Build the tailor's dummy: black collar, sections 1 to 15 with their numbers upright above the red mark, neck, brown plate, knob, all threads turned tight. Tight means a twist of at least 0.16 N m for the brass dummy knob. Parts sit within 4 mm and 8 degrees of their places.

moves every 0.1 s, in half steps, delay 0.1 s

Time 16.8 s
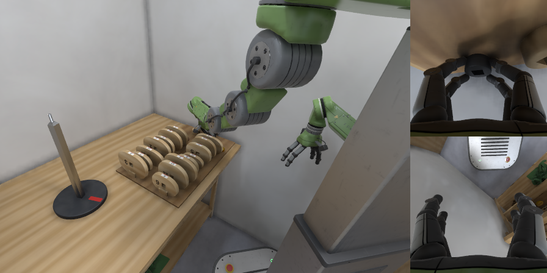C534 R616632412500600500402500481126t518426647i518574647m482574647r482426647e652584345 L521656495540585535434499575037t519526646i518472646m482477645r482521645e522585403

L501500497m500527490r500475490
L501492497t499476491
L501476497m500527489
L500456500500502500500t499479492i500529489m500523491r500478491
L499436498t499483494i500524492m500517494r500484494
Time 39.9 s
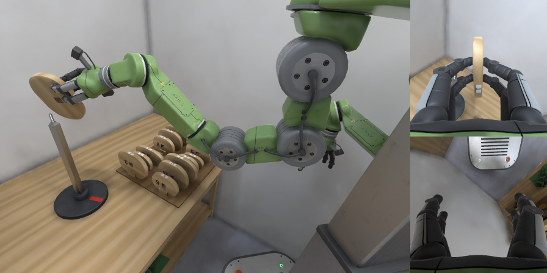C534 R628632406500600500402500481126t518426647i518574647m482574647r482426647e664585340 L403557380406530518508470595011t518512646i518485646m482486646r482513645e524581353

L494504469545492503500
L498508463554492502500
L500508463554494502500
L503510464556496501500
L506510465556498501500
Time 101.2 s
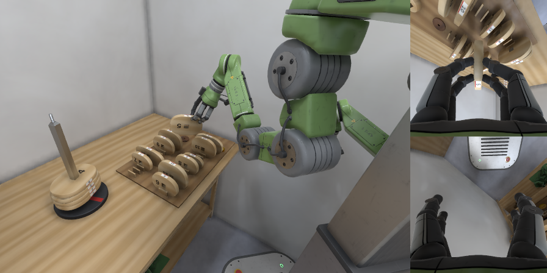C534 R628632406500600500402500481126t518426647i518574647m482574647r482426647e664584339 L496597429454589504524517404011t518513646i518486646m482486646r482513646e546582365

L466468489517448511500
L465470487518448513500
L464470488518448513500
L464470488521450513500
L464470485522450515500
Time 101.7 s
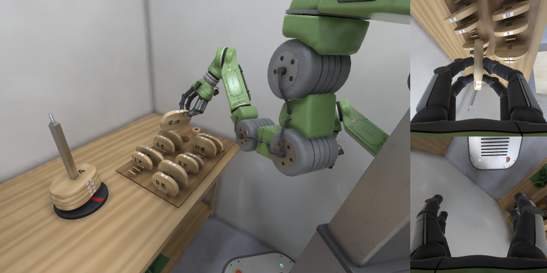C534 R628632406500600500402500481126t518426647i518574647m482574647r482426647e664584339 L485588426445583494565538435011t518513646i518486646m482486646r482513646e544577369

Re500502500 L463472482522452515500e495478503
L463472482523452517500
L464474481523452517500
L463474479524454519500
L462472480525456520500
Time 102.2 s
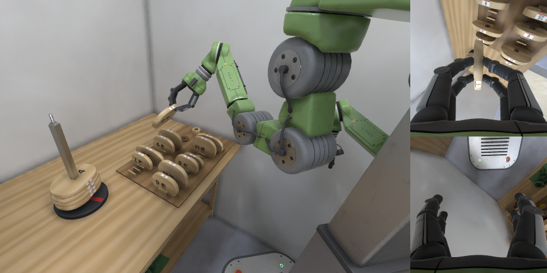C534 R628632406500600500402500481126t518426647i518574647m482574647r482426647e664584339 L474581421437576484577560479011t518513646i518486646m482486646r482513646e541573371

L462474477526456522500
L462476473528456521500
L462476473529458523500
L462476473530460525500
L461478471530462525500
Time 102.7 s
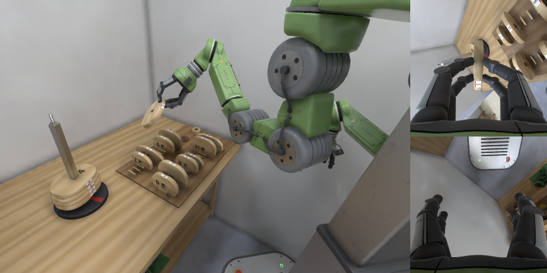C534 R628632406500600500402500481126t518426647i518574647m482574647r482426647e664584339 L464575415431568477565573522011t518513646i518486647m482486646r482513646e539573372

L459478472532462526500
L458478473533464527500
L457480471534466529500
L455482472537468530500
L455482472539470529500e489520497
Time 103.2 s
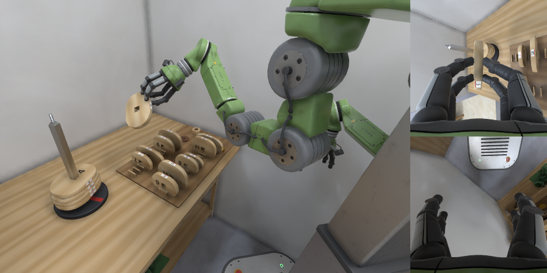C534 R628632406500600500402500481126t518426647i518574647m482574647r482426647e664584339 L450569406423557473528569566011t518513646i518486647m482486646r482513646e536576371

Re498504501 L453482473541474528500e486522496
L450486475541476528500
L447484474541478530500
L448488472543480529500
L448488472545482528500
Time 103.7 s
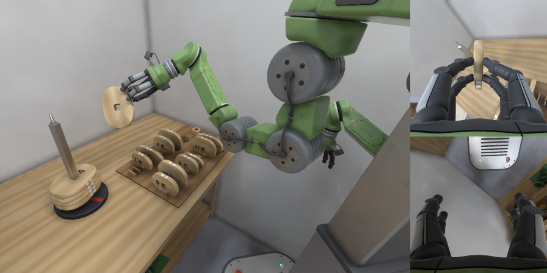C534 R628632406500600500402500481126t518426647i518574647m482574647r482426647e664585340 L437566400415547475498544590011t518513646i518486647m482486646r482513646e532580369

L445490471545484528500
L444492469548488528500
L444492469549492528500
L447492465549494523500
L451496465546496521500
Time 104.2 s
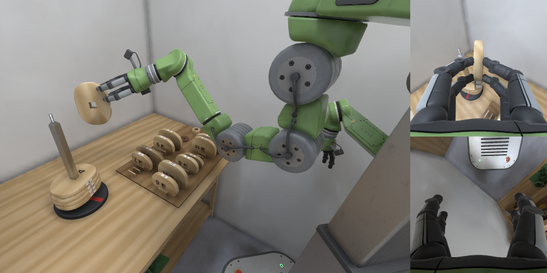C534 R628632406500600500402500481126t518426647i518574647m482574647r482426647e664585340 L421563392408535484482498598011t518513646i518486647m482486646r482513646e530584363

L471498477528498514500
L492498490510500506500
hold
hold
hold
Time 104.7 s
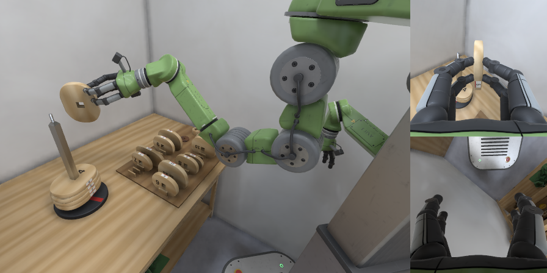C534 R628632406500600500402500481126t518426647i518574647m482574647r482426647e664585340 L417563389406531487482484597011t518513646i518486647m482486646r482513646e529585361

hold
L480498481523502508500
L459498463544502514500
L455498452552504515500
L460498449552506515500
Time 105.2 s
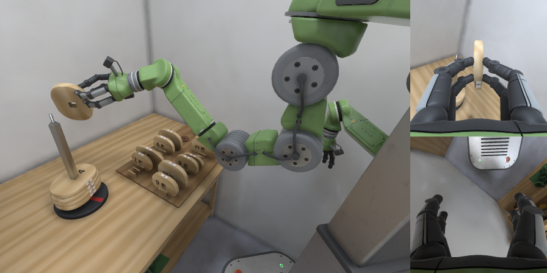C534 R628632406500600500402500481126t518426647i518574647m482574647r482426647e664585340 L410563384404526496486459590011t518513646i518486646m482486646r482513646e529587357

L469500448552508512500
L476500449553510509500
L484500450554514507500
L488504449553516505500
L494502451552516503500
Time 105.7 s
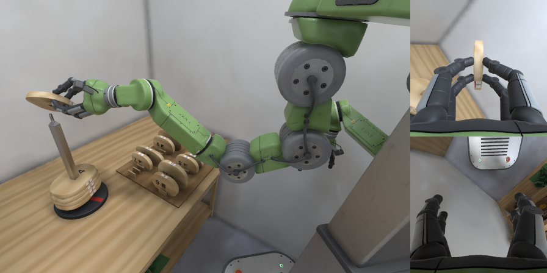C534 R628632406500600500402500481126t518426647i518574647m482574647r482426647e664585340 L403563369403514520499417556011t518513646i518486646m482486646r482513646e531590349

L495502455552518499500
L498504463553522496500
L500506468552524494500
L502508471546522493500
L503510476540520494500
